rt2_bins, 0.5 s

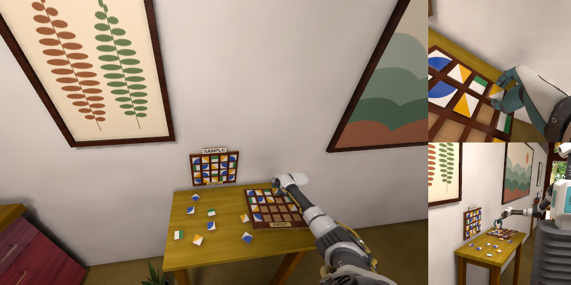R 444 -633 41, 0 0 -100, 91 -41 0, 33, tips 15 23 124, 24 70 126, 6 71 125, -10 43 56, -22 42 51. Base. Camera 72 -45 730, 77 -37 -52, -43 -90 0

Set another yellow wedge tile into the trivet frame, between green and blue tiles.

0 128 128 122 128 128 128 161 127 116 130 128 136 130 128 134 129 128 128 128 128 128 128 128 128 128
